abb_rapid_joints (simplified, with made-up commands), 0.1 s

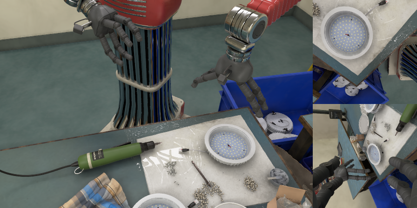R joints 119 6 -116 114 17 -15 -83, 398 239 272, 15 86 -48, -8 -48 -88, 79, tips 18 -48 147, 18 47 147, -18 47 147, -18 -47 147. L joints 58 106 -64 122 -88 76 -76, 313 521 152, 3 1 -100, -8 -100 -1, 126, tips 18 101 127, 18 -103 129, -18 -103 129, -18 102 129. Torso joints 403. Camera 886 648 689, -59 -38 -71, -54 84 -1
T_ROB_R: MoveAbsJ [118.7,6.4,-116.1,113.5,17.3,-15.2,-83.4], v10, fine, tool0;
T_ROB_R: g_MoveTo 79.0;
T_ROB_R: Set_thumb [18.1,-47.9,146.6];
T_ROB_R: Set_index [18.4,47.1,146.7];
T_ROB_R: Set_middle [-18.4,47.0,146.5];
T_ROB_R: Set_ring [-18.4,-47.3,146.8];
T_ROB_L: MoveAbsJ [58.2,105.6,-63.8,122.1,-87.8,76.1,-76.2], v10, fine, tool0;
T_ROB_L: g_MoveTo 126.1;
T_ROB_L: Set_thumb [18.2,101.0,127.1];
T_ROB_L: Set_index [18.4,-102.7,128.6];
T_ROB_L: Set_middle [-18.4,-102.7,128.5];
T_ROB_L: Set_ring [-18.4,101.8,128.9];
Set_torso [402.5];

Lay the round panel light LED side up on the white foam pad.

Stop;
